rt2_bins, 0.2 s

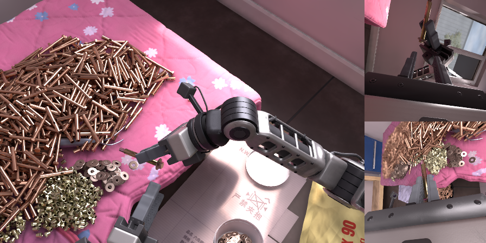R 562 -73 227, 56 57 -60, 21 -80 -56, 10. L 488 -27 234, 35 -93 8, 5 11 99, 36. Camera 238 197 972, 37 -42 -83, -72 -69 3

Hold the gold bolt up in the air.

0 122 136 136 136 129 132 255 135 110 130 128 128 128 172
